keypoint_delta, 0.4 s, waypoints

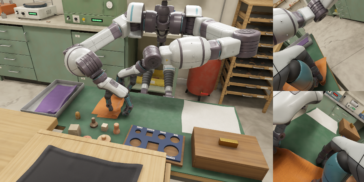R -71 555 728, -2 100 1, 97 2 -23, 49, tips 21 23 153, 30 92 154, 6 93 154. L -39 548 881, -5 100 0, 97 5 -22, 0, tips 10 -58 149, 27 -62 152, 4 -73 157. Camera 576, 1 53 85, 100 -3 0

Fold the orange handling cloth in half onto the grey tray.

R499503500508500499493500503t500508500i500496500m500498500 L500500500t516472487i502517492m503518492
